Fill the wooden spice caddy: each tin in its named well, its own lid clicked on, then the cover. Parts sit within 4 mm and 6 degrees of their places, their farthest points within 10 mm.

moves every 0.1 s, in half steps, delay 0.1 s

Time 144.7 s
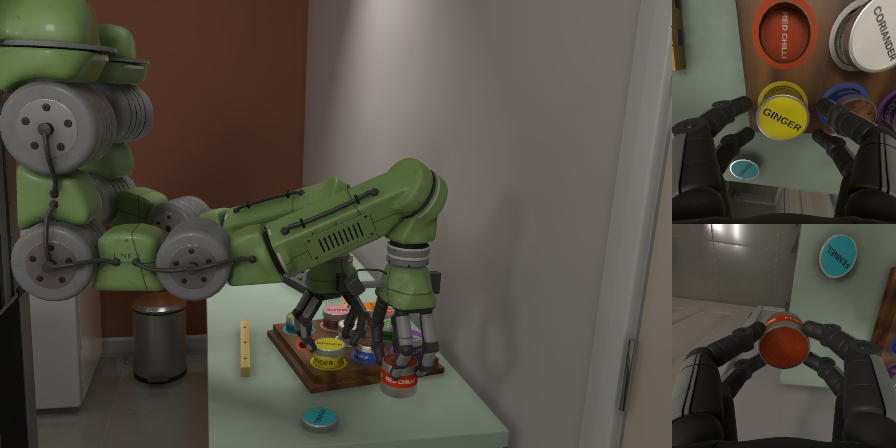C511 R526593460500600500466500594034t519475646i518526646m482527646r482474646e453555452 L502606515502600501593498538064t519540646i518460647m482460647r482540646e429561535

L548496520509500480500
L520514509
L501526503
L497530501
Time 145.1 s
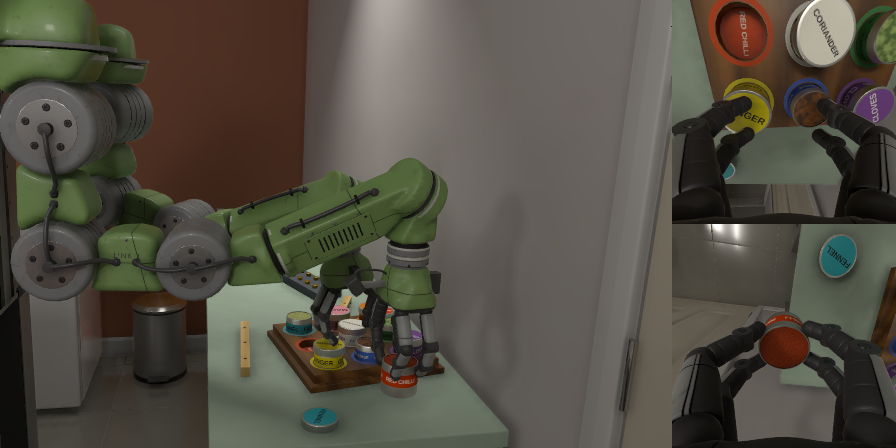C511 R526593460500600500466500594034t519475646i518526646m482527646r482474646e453555452 L511606518513599505592486537064t519540646i518460647m482460646r482540646e431564535

L495538503501500498500
L497544501
L499544502m500498502
L499540504
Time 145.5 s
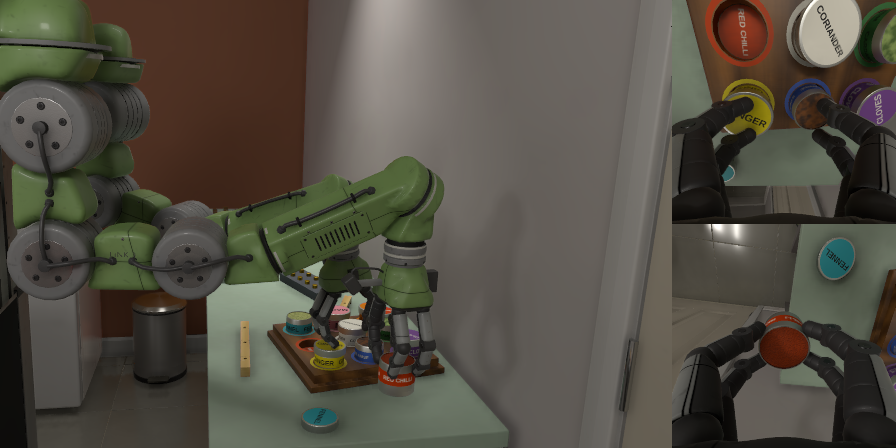C511 R525593460500600500466500594034t519475646i518526646m482527646r482474646e453555452 L510606518513599504592487537062t519540646i518462644m482462645r482540646e431564535

L499526504i500496503m500496503
R502500507 L499512504
R487500540e485494512 L499496502i500495503m500495503e487514500
R466498575e475496525 L493482508i500496503
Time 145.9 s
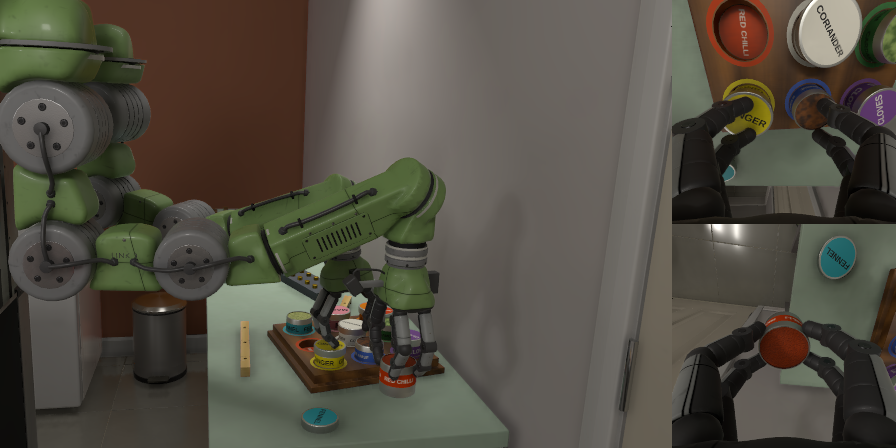C511 R526593461500600500466500594034t519475646i518526646m482527646r482474646e452554453 L511606518511599504592488537063t519540646i518461646m482460646r482540646e431564535

R453498594500498500500e471502530 L478472541501494496500i500496502m500497502e491502501
R450498597 L460468580501490498500i500501500m500501500
R452500598500498500500 L451484600500488500500i500503498m500502499
R454500598 L451496606499486502500
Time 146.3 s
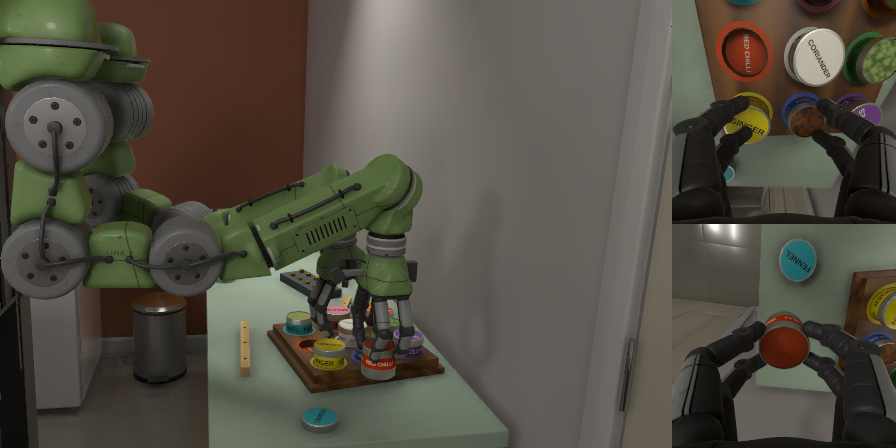C511 R517594479500600500465500594034t519475646i518526646m482527646r482474646e446556459 L506601529512599505590487541066t519540646i518458648m482458648r482540646e425565540

R457504597 L453506607499486504500i500501499m500501499
R458504593e487498532 L456508605499486504500e479506518
R458502593502498501500e489494532 L456506605501488503500
R456502593e491492533 L454506605501488503500
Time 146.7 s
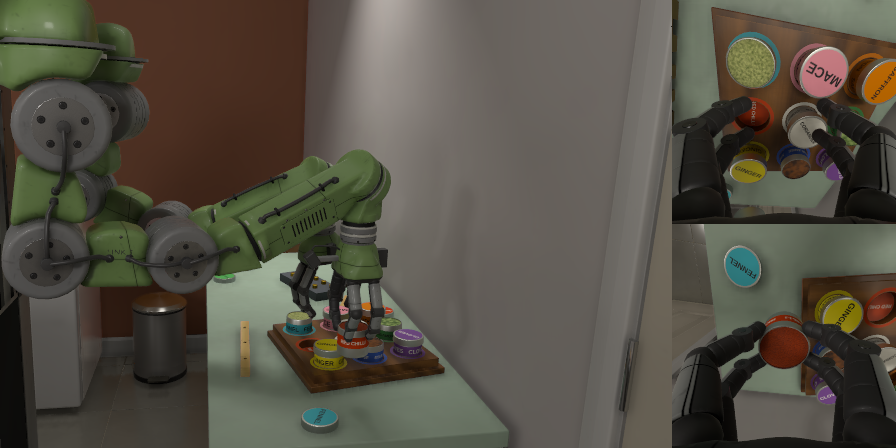C511 R508594500500600499465501594034t519475646i518526646m482527646r482474646e443556466 L497602550510599505586489550064t519540646i518460647m482460647r482540646e417567546

R455504595e494494536 L450506603499486502500
R455500595500498500500e495490539 L453504602499486502500
R456502593e497494541 L452506604501488504500
R459502590502498501500e499498542 L455506603501488504500
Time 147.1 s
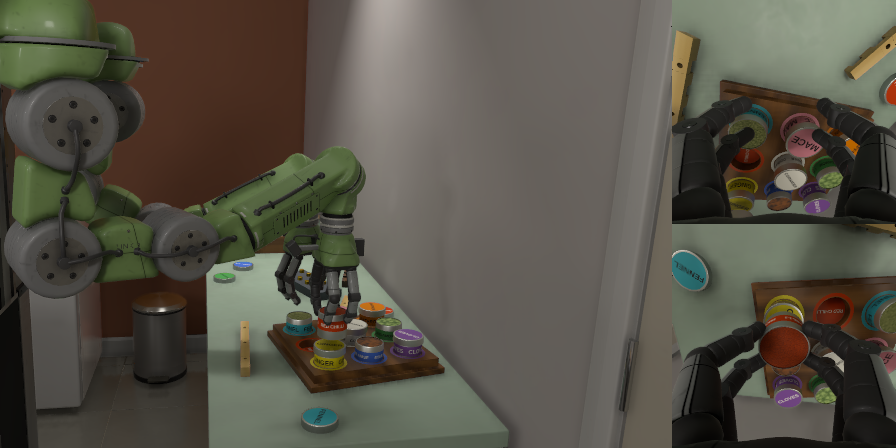C511 R499595520500600499463501593034t519475646i518526646m482527646r482474646e442554474 L487604572508600505581490558064t519540646i518460647m482460647r482540646e412569550

R467508571 L455508603499486502500
R477508549 L455506603499486502500
R486504523 L453504602501486503500
L453504602501488503500
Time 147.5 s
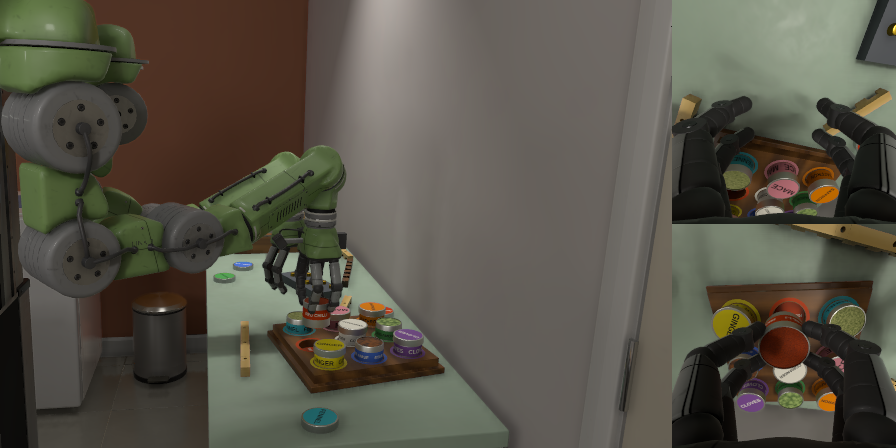C511 R494597533500600499463500593034t519475646i518526646m482527646r482474646e442555480 L477605594506600504576493565064t519540646i518460647m482460647r482540646e411570556

Re501504498 L455504601501488503500e507490534
L455506601499486502500
L455504603499486502500
L455506603501488503500
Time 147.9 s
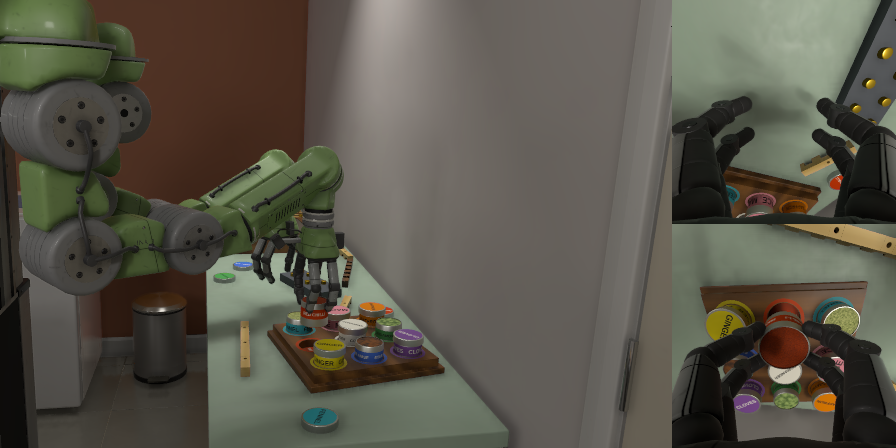C511 R493597533500600500463500593034t519475646i518526646m482527646r482474646e442555480 L468607615504600503569495572064t519540646i518460647m482460647r482540646e413568564

L455504603501488503500
L455504603501486503500
L455504603499486502500
Rt499513496m501478493 L455504603499488502500
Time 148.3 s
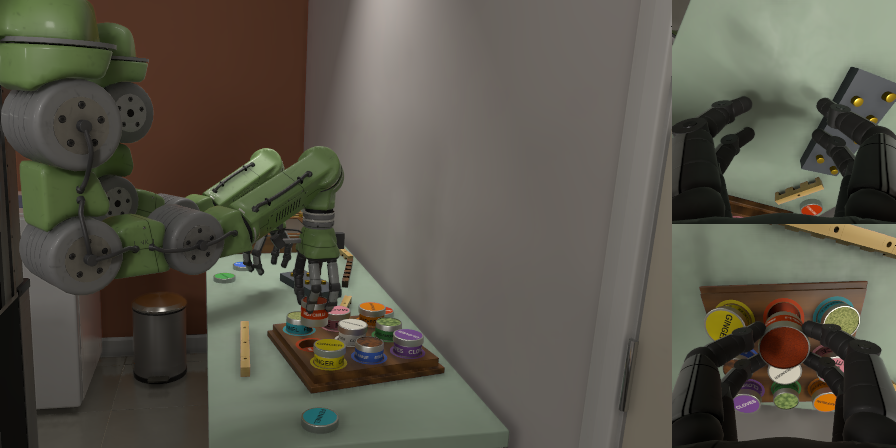C511 R493597533500600500463500593034t519475646i518526646m482527646r482474646e442555479 L458608637502600502562497578064t519540646i518460647m482460647r482540646e415566577

L455504603502488501500
L455504603502486501500
L457504604501486503500
L457502604501488503500
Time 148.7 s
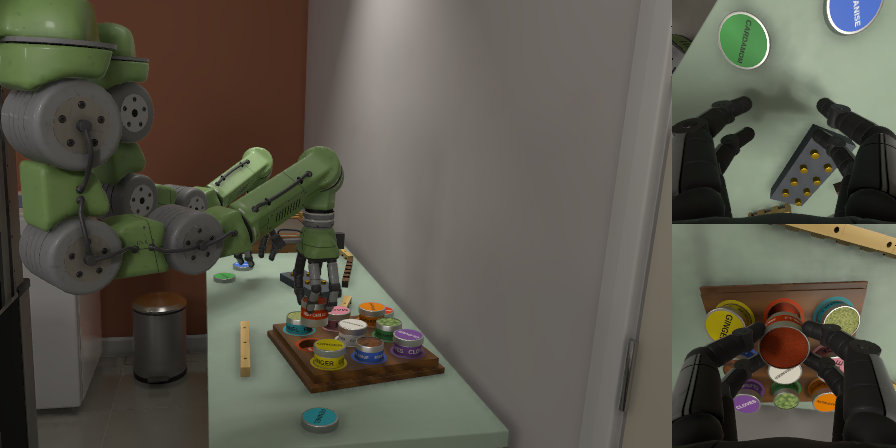C511 R493597533500600500463500593035t519475646i518526646m482527646r482474646e442555479 L449610659501600500555499584064t519540646i518460647m482460647r482540646e416562592

L457502602502488501500
L458502598502488501500
L467506578502490501500
L478508554502492501500
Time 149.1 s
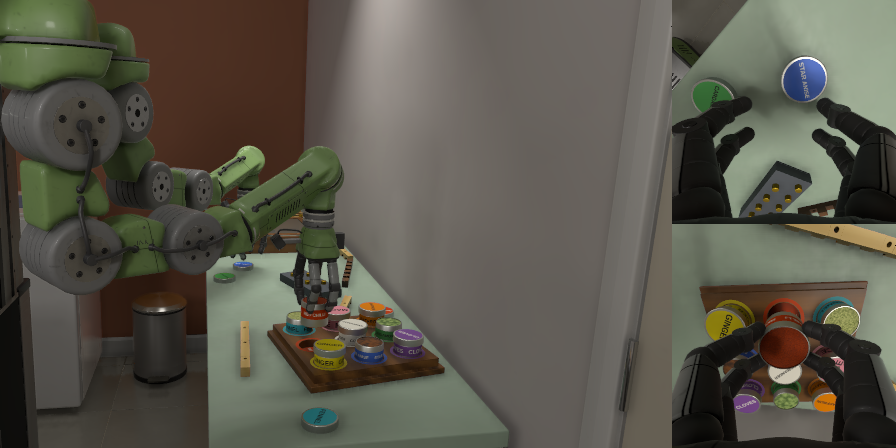C511 R493597534500600500463500593035t519475646i518526646m482527646r482474646e442555479 L440612680500600499547501588064t519540646i518460647m482460647r482540646e415553609

L489506526
hold
hold
hold
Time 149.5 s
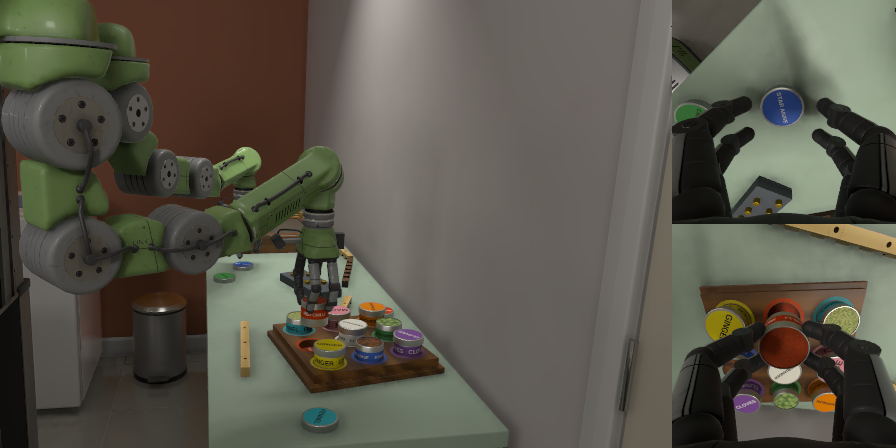C511 R493597533500600500463500593035t519475646i518526646m482527646r482474646e442555479 L437613685500600499545501589064t519540646i518460647m482460647r482540646e415551611

hold
hold
R499500497
L499496496
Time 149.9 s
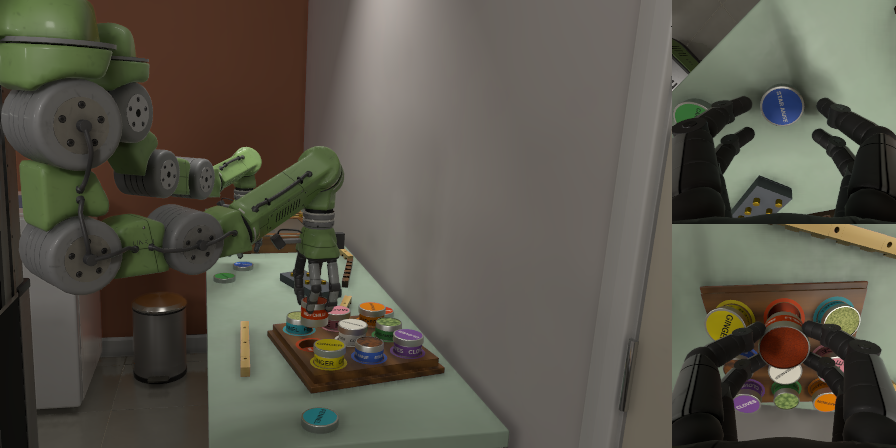C511 R493597533500600500463500593035t519475646i518526646m482527646r482474646e442555479 L438613685499600500545500589064t519540646i518460647m482460647r482540646e415551611

hold
hold
hold
hold
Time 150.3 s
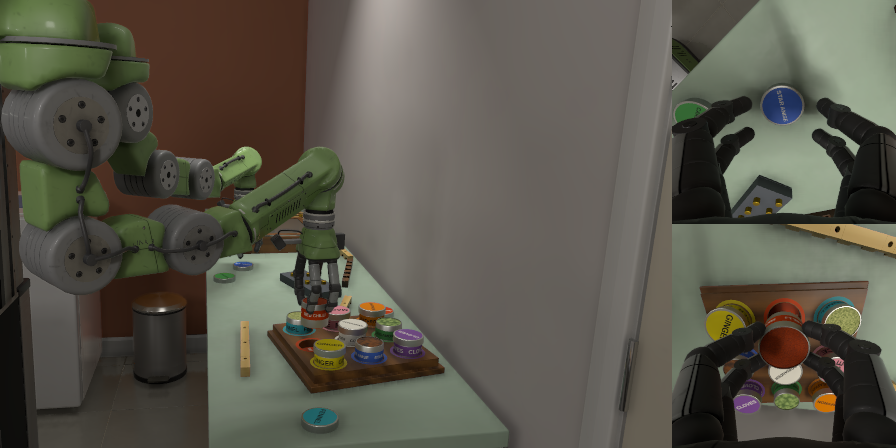C511 R493597533500600500463500593035t519475646i518526646m482527646r482474646e442555479 L438613685499600500545500589064t519540646i518460647m482460647r482540646e415551611

R497528497t500512496i500481494m500481494r500519494 L499526496t500495500i500505500m500505500r500495500
R495556496t500511497i500483495m500482495r500517495 L498550493e500524500
R495560496t500510497i500484495m500484495r500516495e491532495 L498554493t500495500i500505500m500505500r500495500
R498542499t499509498i500485496m500485496r500515496e495520496 L497538495t500495500i500505500m500505500r500495500e502508501
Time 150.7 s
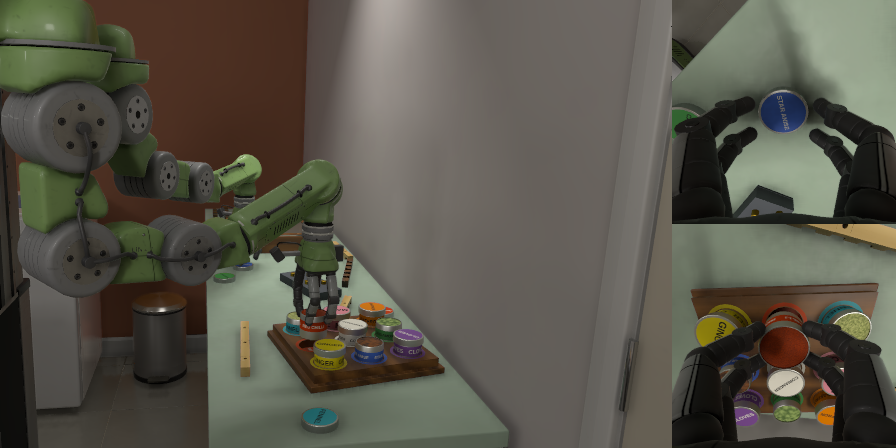C511 R493606533499600500463500593035t519475646i518526646m482527646r482474646e441561478 L438621684499600499545501589055t519535646i518464647m482464647r482536647e415555611

R498526499 L499514497t500495500i500505500m500505500r500495500
R497522497t499509498i500486496m500486496r500514496 Lt500495500i500505500m500505500r500495500
R497516497 Lt500495500i500505500m500505500r500495500
R499512497i500487496 Lt500501500i500501500m500505500r500495500
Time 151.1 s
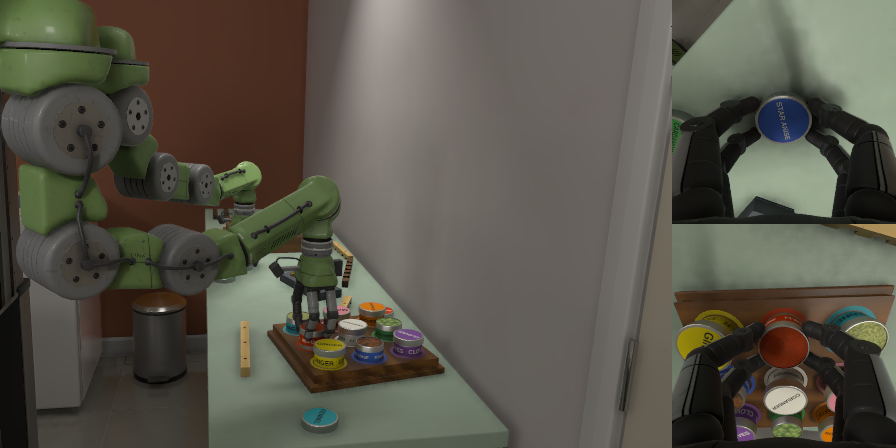C511 R493611533499600500463500593035t519474646i518526646m482527646r482473646e441563478 L438623684500600500545500589046t519530647i518468647m482468647r482531647e415554611

Lt500499500i500502500m500502500r500499500
Rt500509497r500514496 Lt500495499i500508499m500507499r500494499
Rm500487497 Lt500490498i500513497m500512497r500489497
Lt500490497i500515496m500515496r500486496
Rt500506499i500490498m500490498r500510498 Lr500487497
Rt500502499i500497499m500496499r500503499 L499496497t499491498m500513497
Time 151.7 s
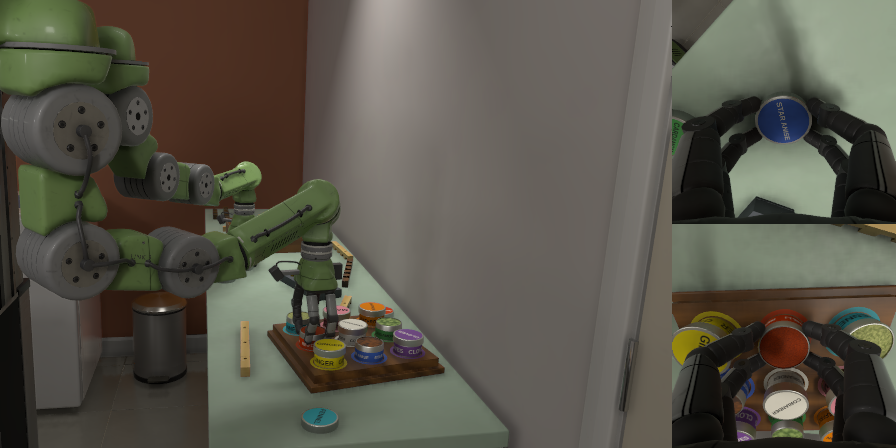C511 R493612533500600500463500593036t519474646i518526647m482527647r482473646e441564478 L438623684500600500545500589043t519529646i518470646m482470646r482529646e415554611

Rt500499500i500501500m500501500r500499500 L499492497
R499496497t500499500i500501500m500501500r500499500 L499480497
R499492497t500498500i500502500m500502500r500499500 L499466497
R499470497t500498500i500502500m500502500r500498500 L497444497e500490500
R499448489t500494500i500506500m500506500r500494500 L501430490500498500500e500492500
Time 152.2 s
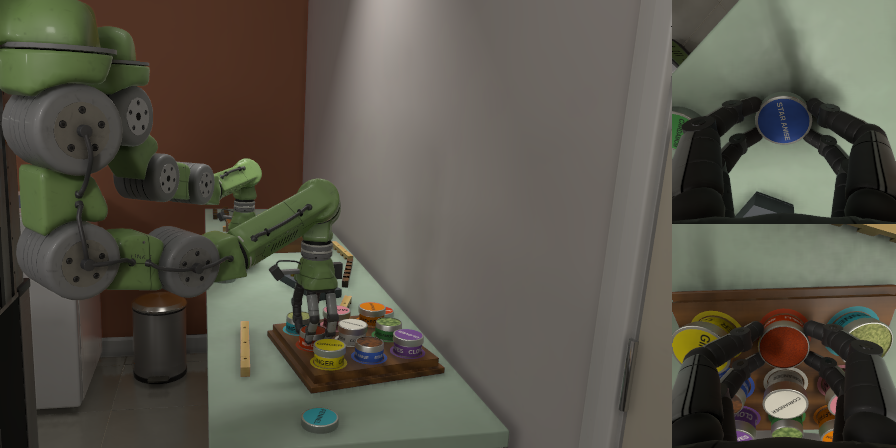C511 R493611533499600500463500593040t519472646i518528647m482529647r482471646e441563478 L438619685500600500545500589043t519529646i518470646m482470646r482529646e415553610

R501448454501500498500t499489500i500511500m500510500r500489500 L517436457500494500500
R504466415t499490500i500510500m500509500 L535458421498488499500
R507486391 L547478398498486499500
R509496385 L551484393500484500500
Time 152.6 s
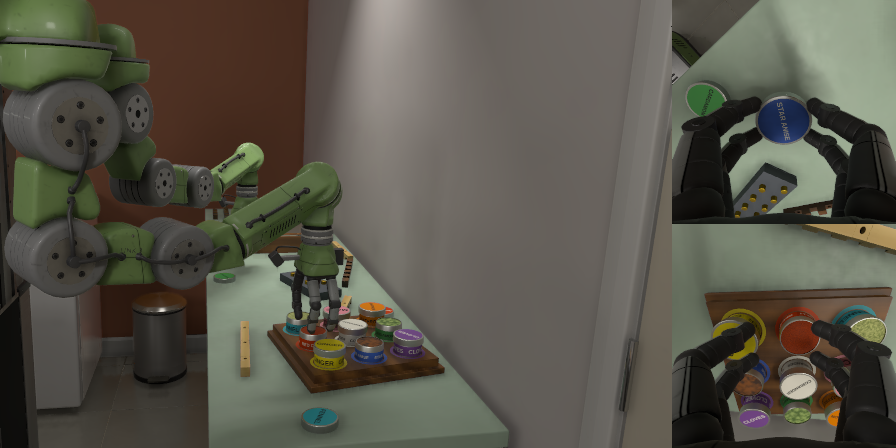C511 R494602522501600501463500593061t518461646i518538647m482538647r482461646e437560470 L443608675500600500540500592043t519529646i518470646m482470646r482529646e416557600

R508504382 L551494393498484499500
R507506386498502499500i500501500 L550496395498484499500
R508512389e477518456 L550498397496486499500
R507518391e477518461 L552496395497486501500e504506463
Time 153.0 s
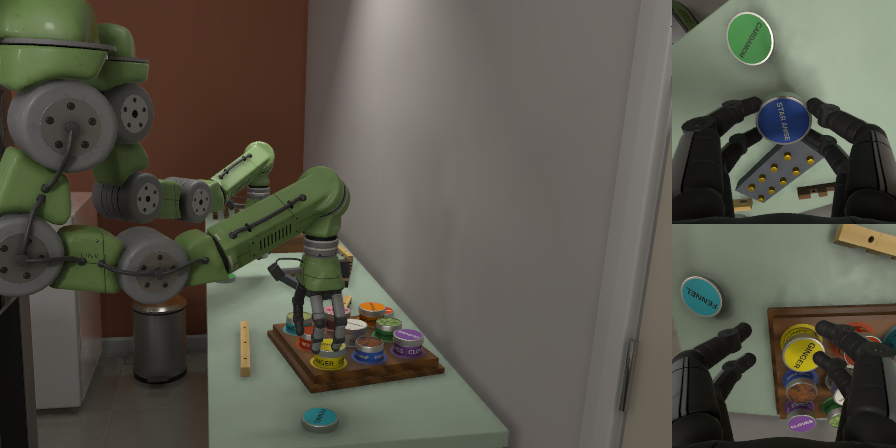C511 R496603499501600501464499593064t518460646i518540647m482540647r482460646e431562459 L453606653500600501529499596043t519529646i518470646m482470646r482529646e417561585

R507530391497502501500 L552496395497484501500
R507540397 L553496393498484499500
R504538419 L551496393498484499500
R502528444 L551494393498484499500
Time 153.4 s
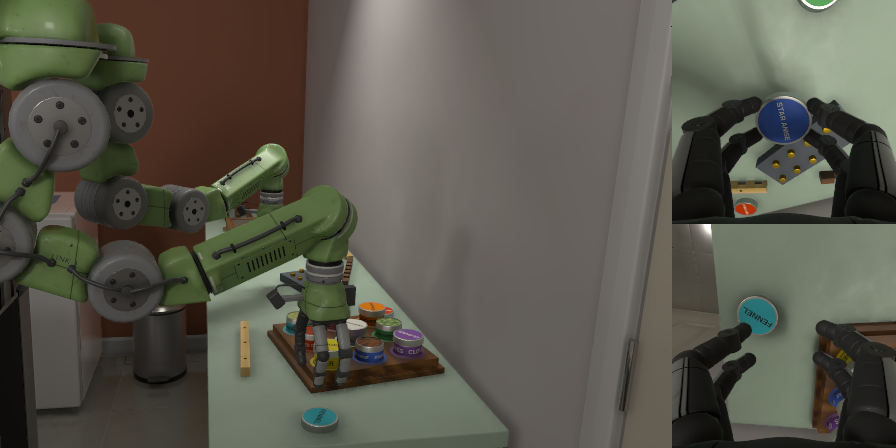C511 R498610478500600500464500593064t518460646i518540647m482540647r482460646e427566453 L464606632500600501519499598043t519529646i518470646m482470646r482529646e417563572

R500514470 L550496395498484499500
L550496397498484499500
L552496395498484499500
L552496395498486499500
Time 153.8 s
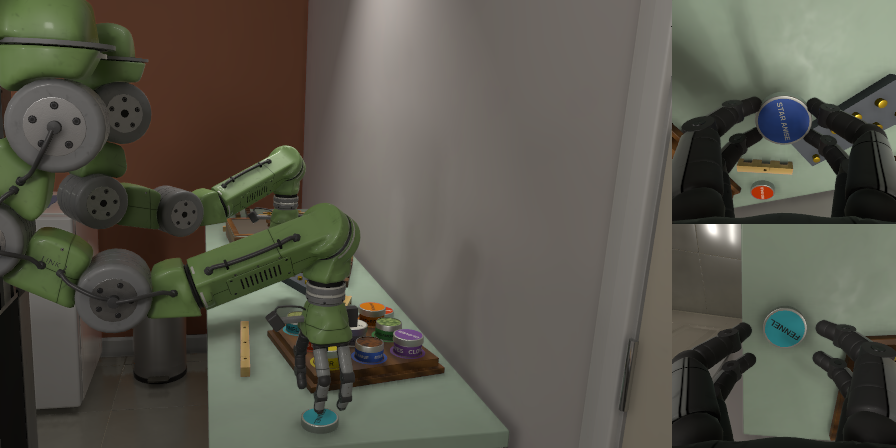C511 R498612473500600500464500593064t518460646i518540647m482540647r482460646e426567452 L475604611500600501508499600043t519529646i518470646m482470646r482529646e417561563

L550496395498486499500
L550496395498484499500
L550496395496484499500t500497499i500510498m500510498r500485496e515496474
L550496397498484499500e520502477
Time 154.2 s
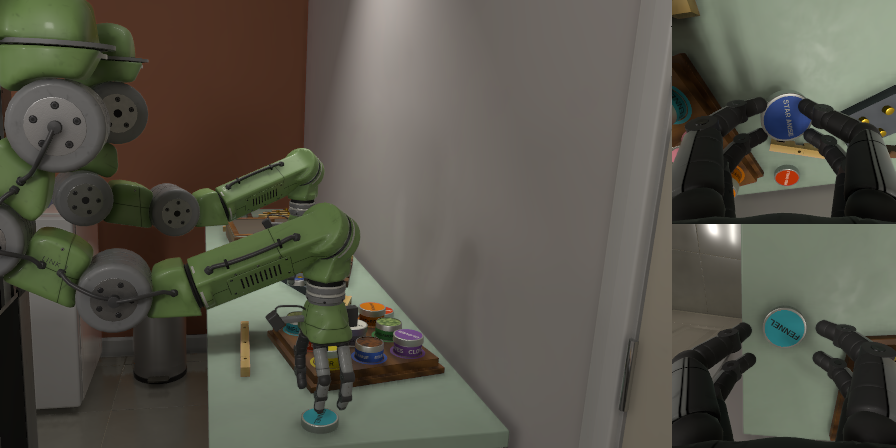C511 R498612473500600499464501593064t518460646i518540647m482540647r482460646e426567452 L486604590500600501497499600029t518521644i518476645m482475645r482531647e419559556

L536496424498490499500e517502482
L517496463e509498492
Le500500500
hold
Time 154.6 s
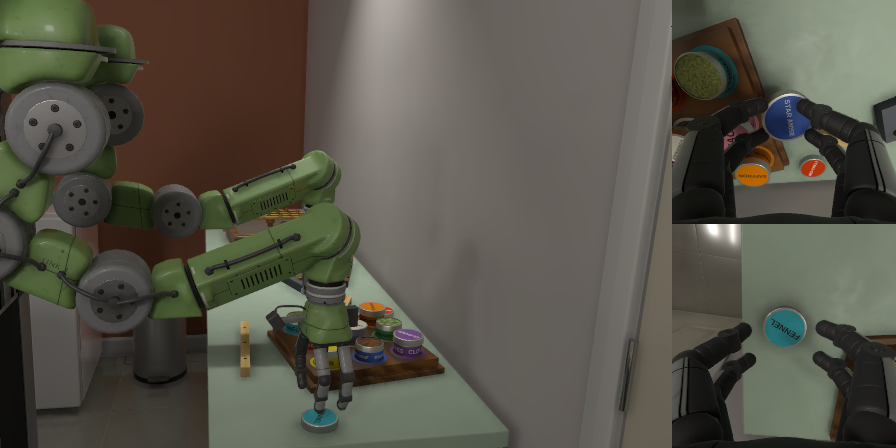C511 R498612473500600500464500593064t518460646i518540647m482540647r482460646e426567452 L492603577500600500491500600027t518520644i518476645m482476645r482531647e421559554

L498498499500500500500
hold
hold
hold
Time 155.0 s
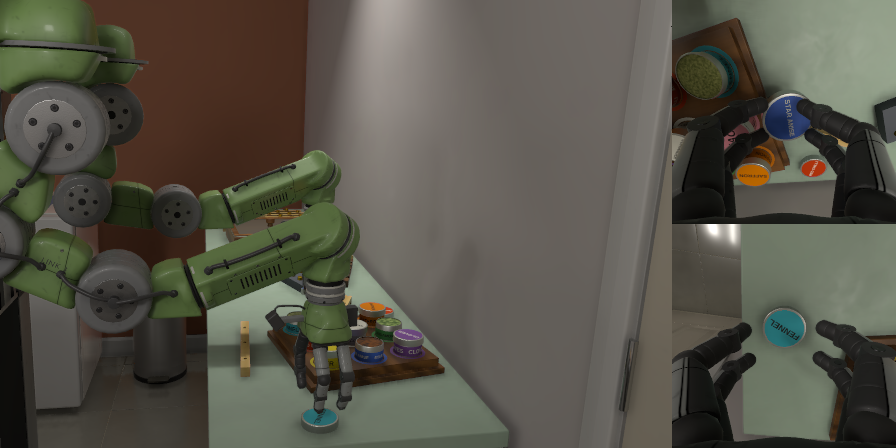C511 R498612473500600500464501593064t518460646i518540647m482540647r482460646e426567452 L492603577500600500491500600027t518520644i518476645m482476645r482531647e421559554

hold
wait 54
L497500501
L493500508
L490502518
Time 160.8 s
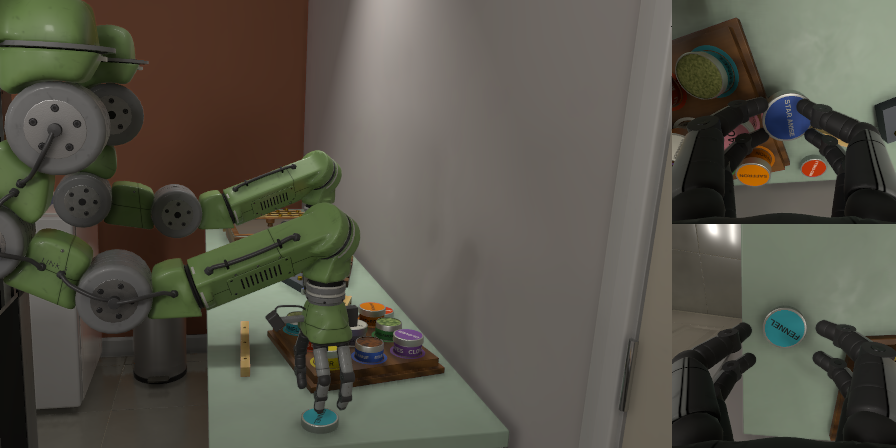C511 R498612473500600500464500593064t518460646i518540647m482540647r482460646e426567452 L492603577500600500491500600027t518520644i518476645m482476645r482531647e421559554

L485508531
L483518538
L482530540
L485542537
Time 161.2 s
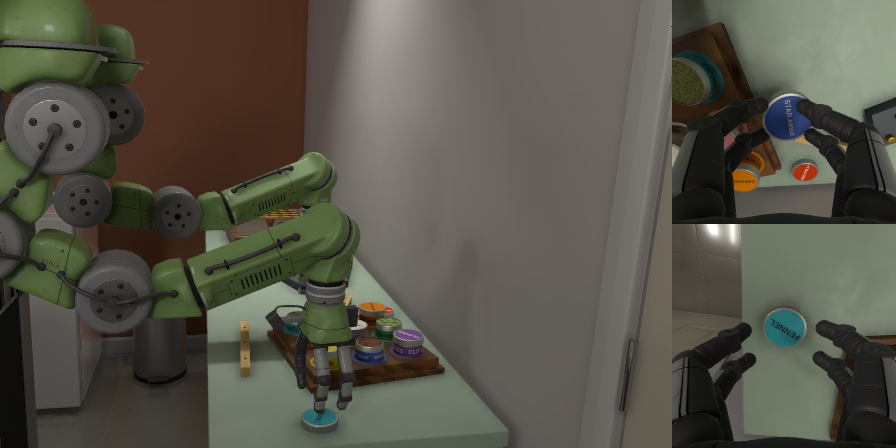C511 R498612473500600500464500593064t518460646i518540647m482540647r482460646e426567452 L489606584500600500491500600027t518520644i518476645m482476645r482531647e420562556

L489548526
L494546513
L495540503
L496532499
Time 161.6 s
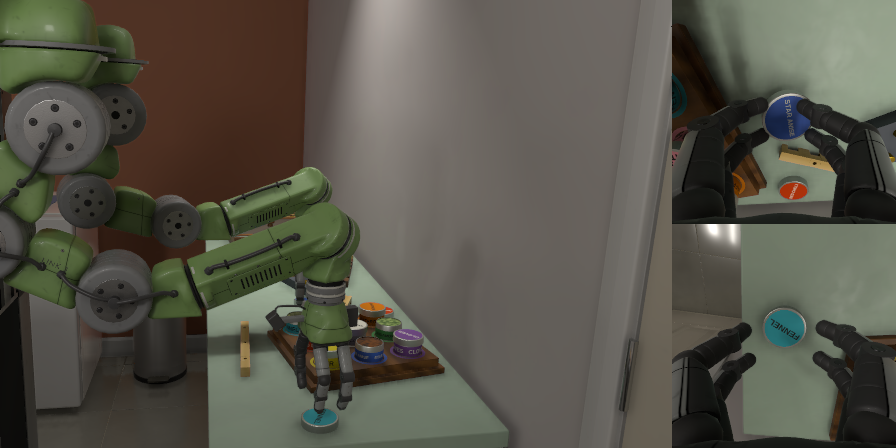C511 R498612473500600500464501593064t518460646i518540647m482540647r482460646e426567452 L488616589500600500491500600027t518520644i518477645m482476645r482531647e419567557

L498522499
L498512499
L498506499
hold
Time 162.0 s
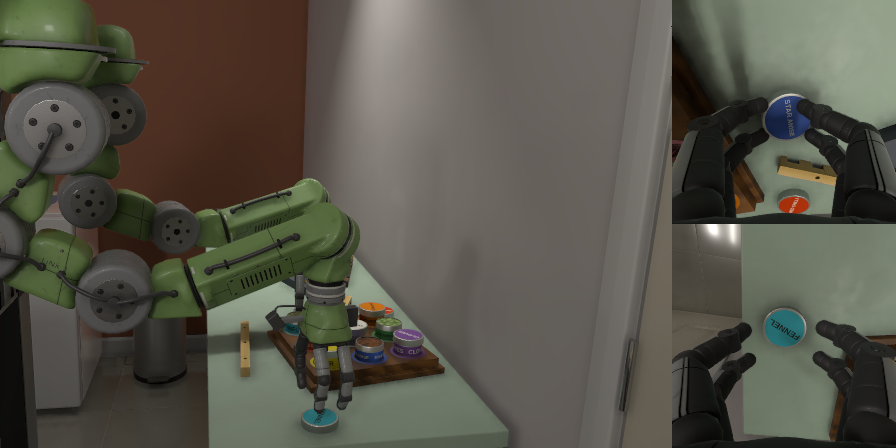C511 R498612473500600500464500593064t518460646i518540647m482540647r482460646e426567452 L488620589500600500491500600027t518519644i518476645m482476645r482531647e418569556

Lt500501501i500507499m500506499r500485497
Lt500502501i500505499m500505499r500486497
Li500506499
Lt500506502i500501500m500501500r500491498
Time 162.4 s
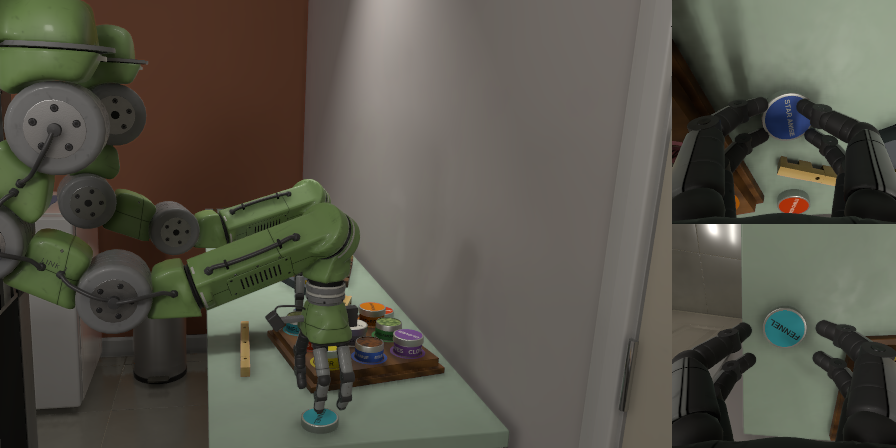C511 R498612473500600500464500593064t518460646i518540647m482540647r482460646e426567452 L488620589500600501491499600027t518520644i518476646m482476645r482531647e418569556

Lt500514502i500491501m500491501r500501499
Lt500518502i500485501m500485501r500508500
Lt500516501i500485501m500485501r500509500
Lt500508500i500491500m500491500
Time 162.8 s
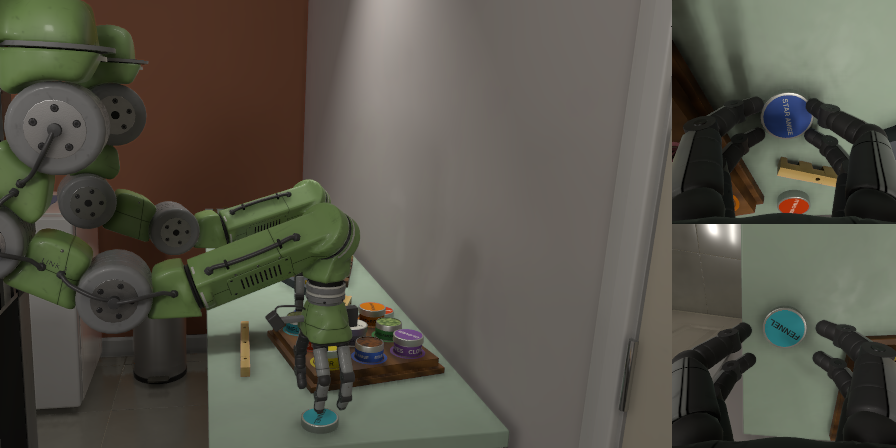C511 R498612473500600500464500593064t518460646i518540647m482540647r482460646e426567452 L488621589500600500491500600053t518535647i518466647m482466647r482535647e418569556

hold
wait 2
Lt500499500
L498496499
L498494499
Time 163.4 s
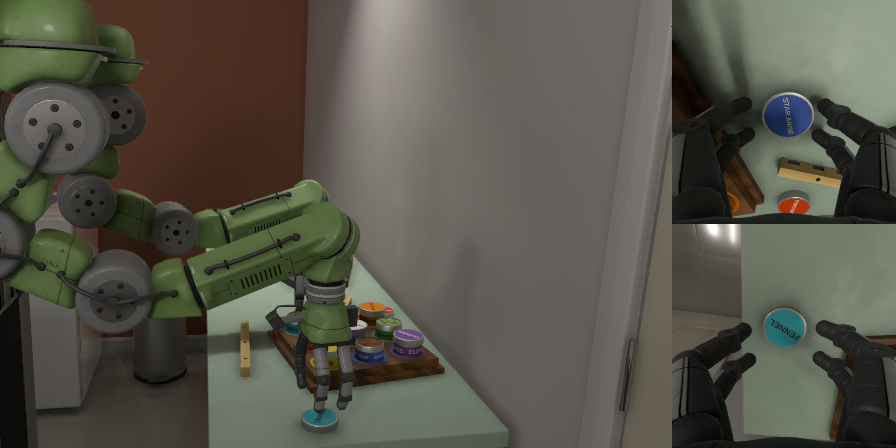C511 R498612473500600500464500593064t518460646i518540647m482540647r482460646e426567452 L488620589500600500491500600064t518540646i518460647m482460646r482540647e418569556

L498494499
L497494501
L497494503
hold
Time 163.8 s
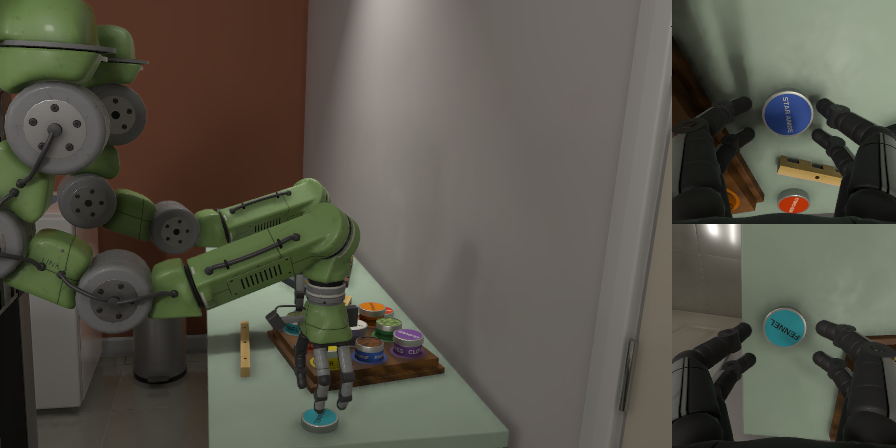C511 R498612473500600500464500593064t518460646i518540647m482540647r482460646e426567452 L487619589500600500491500600064t518540646i518460647m482460646r482540647e419568556

L497496501
hold
hold
hold
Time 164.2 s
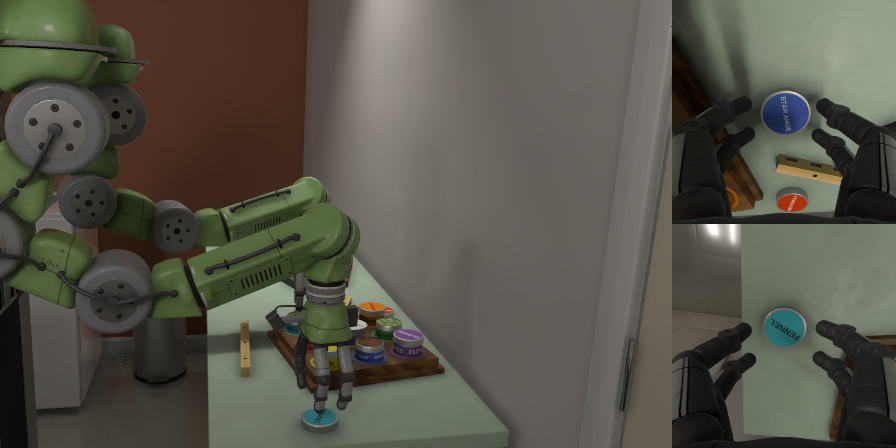C511 R498612473500600500464500593064t518460646i518540647m482540647r482460646e426567452 L487619590500600500491500600064t518540646i518460647m482460646r482540647e419568557

hold
hold
L496498501
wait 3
L500510500t500495500i500505500m500505500r500495500
L501522503
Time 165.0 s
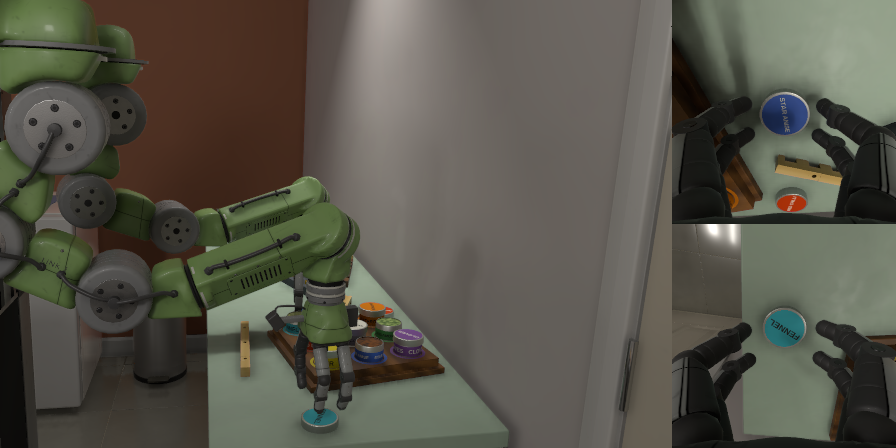C511 R498612473500600500464500593064t518460646i518540647m482540647r482460646e426567452 L487620590500600500491500600062t518538646i518461647m482461646r482539647e418568557

L499524502498500499500t500495500i500505500m500505500r500495500
L500516500t500495500i500505500m500505500r500495500
Lt500495500i500505500m500505500r500495500
Lt500495500i500505500m500505500r500495500
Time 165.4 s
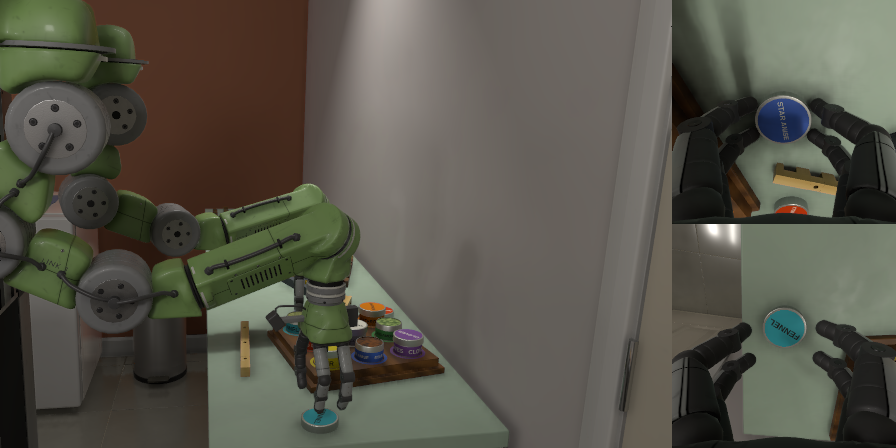C511 R498612473500600500464501593064t518460646i518540647m482540647r482460646e426567452 L487623590500600500491500600049t518532647i518467647m482467647r482534647e419570557

Lt501500500i500505500m500505500r500495500
Lt500501500i500501500m500499500r500495500
Lt500499500m500501500r500499500
Lt500494499i500506499m500505499r500494499
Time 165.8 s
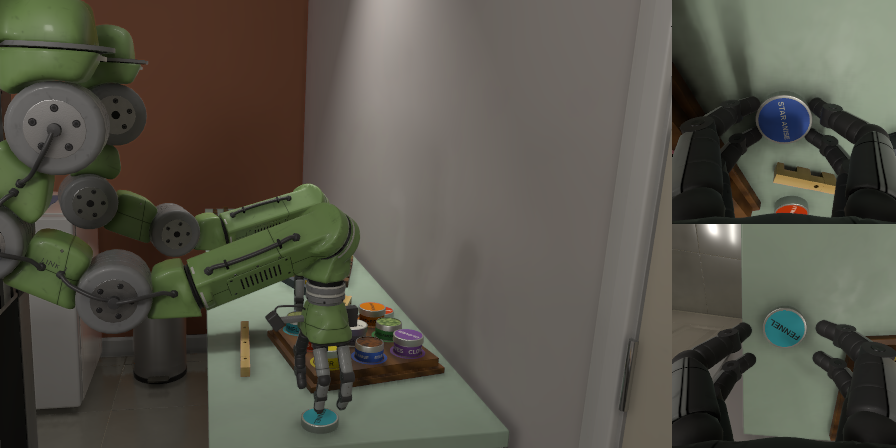C511 R498612473500600500464500593064t518460646i518540647m482540647r482460646e426567452 L487623590500600500491500600048t519532647i518468647m482468647r482531647e419570557

Lt500491498i500512497m500512497r500489497
Lt500490498i500516497m500515497r500485497
hold
Li500513497r500487497
hold
L498498499
L498494499
L498482499
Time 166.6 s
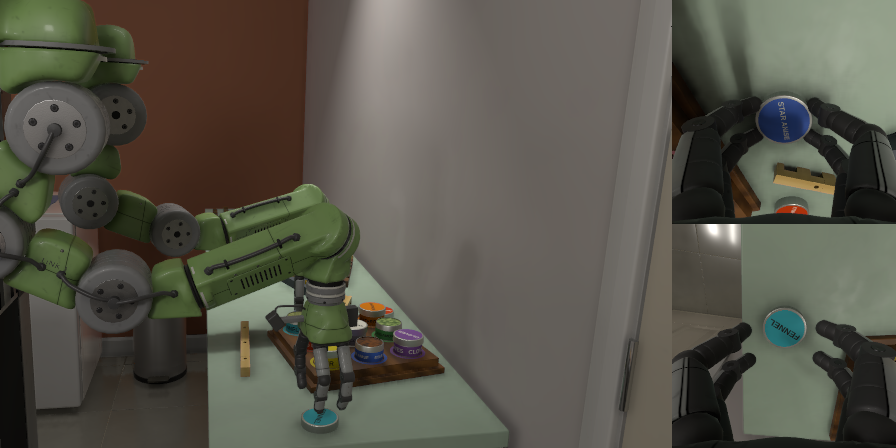C511 R498612473500600500464500593064t518460646i518540647m482540647r482460646e426567452 L487623590500600499491501600044t519530646i518470646m482470646r482530646e419570557

L498468499
L498446499
L501428492
L515430461500494500500
